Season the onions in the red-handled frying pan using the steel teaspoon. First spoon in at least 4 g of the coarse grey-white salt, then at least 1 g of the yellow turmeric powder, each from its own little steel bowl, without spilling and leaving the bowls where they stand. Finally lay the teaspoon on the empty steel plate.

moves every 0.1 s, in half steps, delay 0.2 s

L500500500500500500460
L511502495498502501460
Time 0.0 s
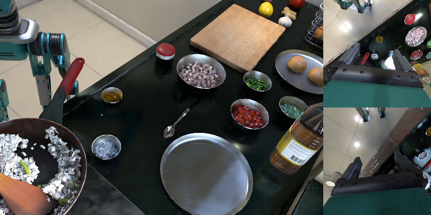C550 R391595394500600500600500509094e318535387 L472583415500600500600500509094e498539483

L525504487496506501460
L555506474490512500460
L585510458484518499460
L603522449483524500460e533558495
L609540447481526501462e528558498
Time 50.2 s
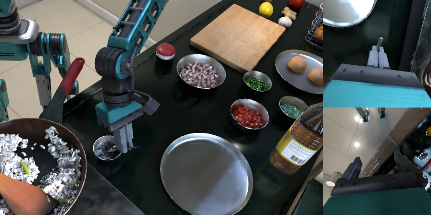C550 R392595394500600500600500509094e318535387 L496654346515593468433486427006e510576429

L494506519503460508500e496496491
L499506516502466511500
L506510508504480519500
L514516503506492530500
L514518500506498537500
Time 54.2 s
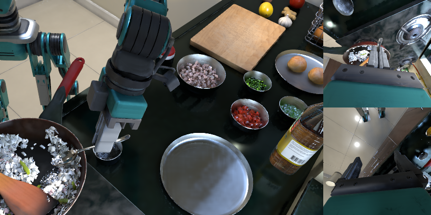C550 R392595395500600500600500509094e318535387 L486612320479593471532479408006e496563409

L484484491487522441500e487474499
L482484491489526442500e484482491
L478484489490528444500e482482491
L477482487493530444500e481490486
L474482486496532445500e481496484
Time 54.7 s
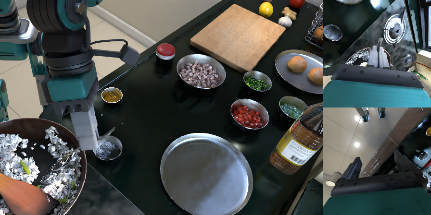C550 R392595394500600500600500509094e318535387 L482608317524587457494457410006e493554410

L474486486499532450500
L479490490501526463500
L487494495501518477500e498508494
L493498497499508488500e505516497
hold
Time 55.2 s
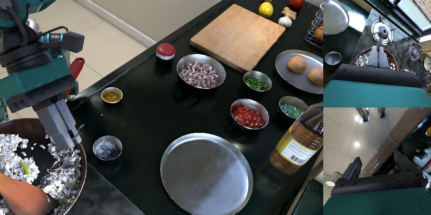C550 R391595394500600500600500509094e318535387 L475603314547568444450468419006e487551406

L500500500500500500500
hold
hold
L502496511501492502500
L504488524501482504500
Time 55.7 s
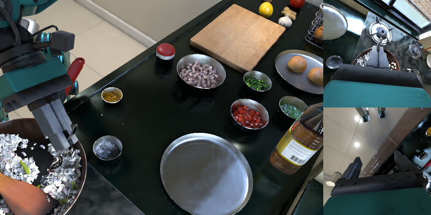C550 R391595395500600500600500509094e318535387 L474603314549565442446471421006e488553406

L504476545501468509500
L507468568501454512500
L508464579502446513500e495472513
L512466584503442515500e496474512
L515478586503440515500e505484514
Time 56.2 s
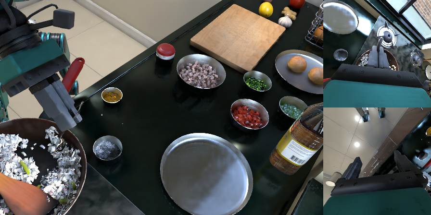C550 R392595394500600500600500509094e318535387 L476598323557569455467468411006e488550407

L523494586503440515500e514496517
L530512586504442517500e522504521
L536524584502442518500
L542538583502440518500
L546550582505442518500
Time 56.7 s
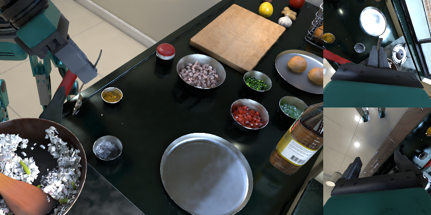C550 R391595394500600500600500509094e318535387 L481595347561578489523469408006e490547412

L550558580506444520500
L550562580504444519500
L541564578505444518500e542536551
L531562573509444516500
L519558567510444515500
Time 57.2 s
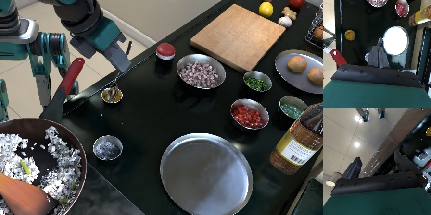C550 R392595394500600500600500509094e318535387 L493608369543588521573481434006e503557423

L508554565511446512500
L496550561514446510500
L484546555518448509500
L472542548520450508500
L462538543522450507500
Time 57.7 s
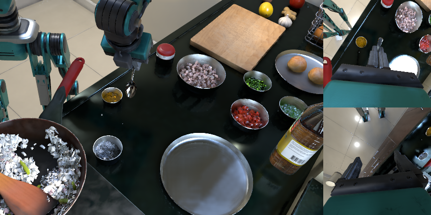C550 R392595395500600500600500509094e318535387 L497624388513588545598496480006e510567434

L457534539525450507500e502512499
L456534535526452509500
L460532530523458509500
L468532527520462508500
L475530520516468506500
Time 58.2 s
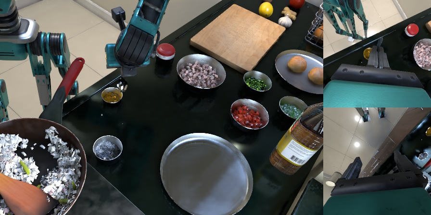C550 R392595394500600500600500509094e318535387 L487635400480576562596503528006e512572435

L481528515513476505500e503522505
L491530504
L499532498501496502500
L501528497494500499500
L502524499491504497500
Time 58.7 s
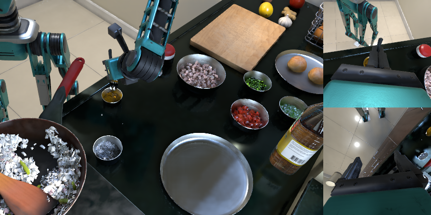C550 R392595395500600500600500509094e318535387 L481643405459565565586502552006e512577436

L500518507478512493500
L500514514467518491500e517510556
L501510516462520490500
L504512517462520490500
L506516513461522493500
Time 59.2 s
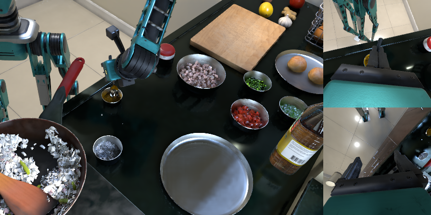C550 R392595394500600500600500509094e318535387 L481650406467576556589506544006e514579441

L510518510463526496500
L512516504470530499500
L513514498476534500500
L511512495479530502500
L508510497481520501500
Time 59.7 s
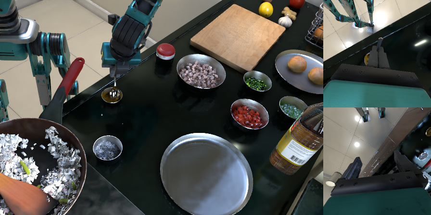C550 R392595395500600500600500509094e318535387 L483654409482593532597512519006e516582458

L506512505475510503500
L503516512466502504500
L503520515460500505500e477528601
L503522515460500505500e469530606
L501522512460500505500
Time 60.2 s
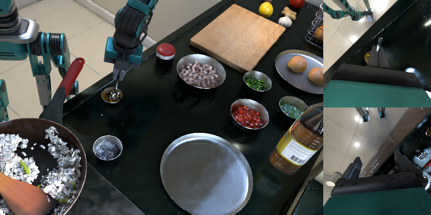C550 R392595394500600500600500509094e318535387 L485658410485598511599515499006e514585472

L500520510460500505500
L500514507460500505500
L501506504460500505500e445522579
L499504506461500507500
L498500504463500506500e455494555
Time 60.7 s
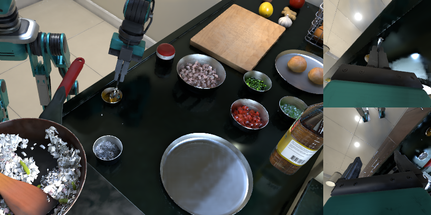C550 R392595395500600500600500509094e318535387 L485663413480594473598519492006e503591498

L498496504471500503500e473474535
L497494507479500502500e483474521
L498496504489500502500
L500498500
hold
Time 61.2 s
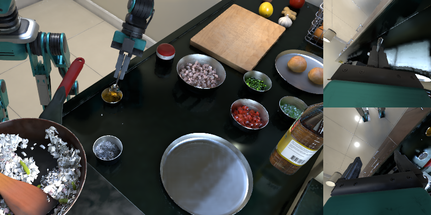C550 R392595394500600500600500509094e318535387 L485663414477581446597519487006e493589512

L500500500500500500500
hold
hold
L506488491498506501500e512488489
L513474479496514501500e524476481
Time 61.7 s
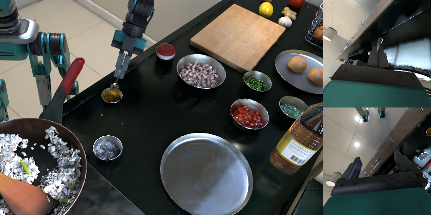C550 R392595395500600500600500509094e318535387 L485662414476580445597520486006e492589512

L523458463491524501500e527494472
L529440446489532502500e530518462
L531424432488538503500
L528420425488540503500
L518420417492536498500
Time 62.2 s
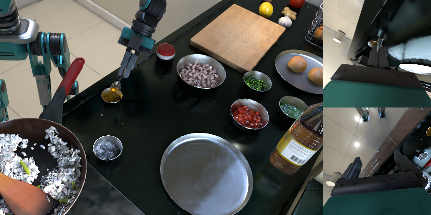C550 R392595395500600500600500509094e318535387 L490653406466576445593519469006e498588506

L509420414495532493500
L498422412498530489500
L490424407498526487500
L487428403499524484500
L483434400498524482500
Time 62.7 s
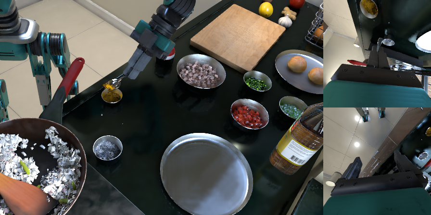C550 R392595395500600500600500509094e318535387 L494631384450575455577514438006e512587481

L481446391499524484500
L484458385500526486500e488452363
L485474379498528487500e472452357
L487488378498526489500
L489502384499524488500
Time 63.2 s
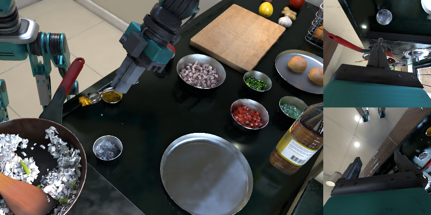C550 R392595395500600500600500509094e318535387 L490614355452582467561504421006e515576446

L491506392498522482500
L492502414491520470500
L494498438488516457500
L498492462484512445500e480462485
L496488481483512439500e496456508
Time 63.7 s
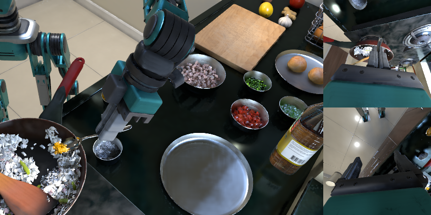C550 R392595394500600500600500509094e318535387 L486613325460588476540493409006e499570411

L493486490481514438500e500460514
L490486492483518439500e496468508
L484484491484522441500e489468502
L482484491487524441500e482468495
L478482489491528441500
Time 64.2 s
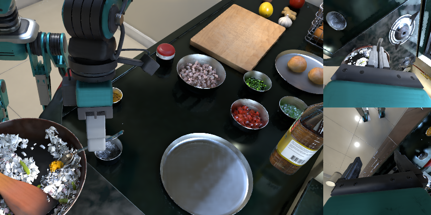C550 R392595395500600500600500509094e318535387 L484609318508593464514463408006e495560410

L475482488494532441500
L474482486496534445500
L474486486498534451500
L478490489500526461500e488504486
L484494494502518474500e493506490
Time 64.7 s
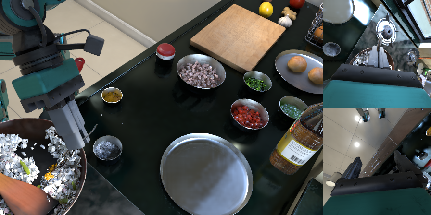C550 R392595394500600500600500509094e318535387 L478605315543574448465461415006e489552408

L493500497501508487500
hold
L500500500
hold
hold
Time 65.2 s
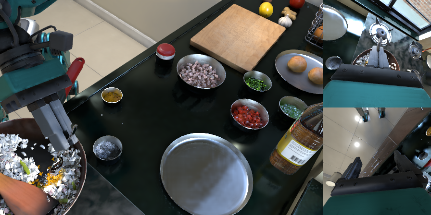C550 R391595395500600500600500509094e318535387 L474603314550564442446471421006e487552405

L503494512501494504500
L508488529502484506500
L512478553502468511500
L512472574501454516500
L515470586504446519500
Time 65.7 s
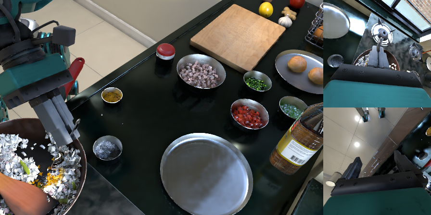C550 R392595394500600500600500509094e318535387 L475602316551566445451470418006e488552406

L519472591505442521500e511480524
L524488595503440522500e516486528
L527504596503440522500
L532520592503440522500
L535532590502440521500
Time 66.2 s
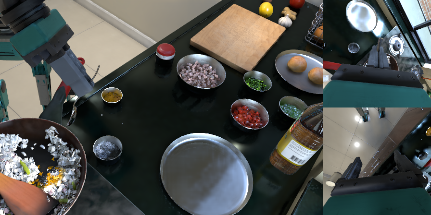C550 R391595394500600500600500509094e318535387 L480595340558577474502467406006e491547413

L539544589502440521500
L541552588503440522500e544532547
L540560587503442522500e544536554
L539566585502442521500
L532568582502442521500
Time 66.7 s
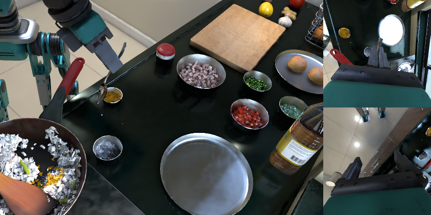C550 R392595394500600500600500509094e318535387 L490605365546588506558475423006e502554424

L525566580506444520500
L516562576510444518500
L503558571513444515500
L488552564521448513500
L475546556527452511500
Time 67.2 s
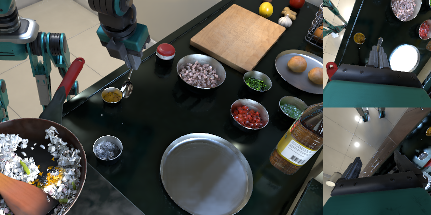C550 R392595394500600500600500509094e318535387 L497623387519594529593492465006e513568440

L463538545534456508500e495500479
L454530536539460507500
L450526527541464506500
L453528523538468506500
L462528516531474506500
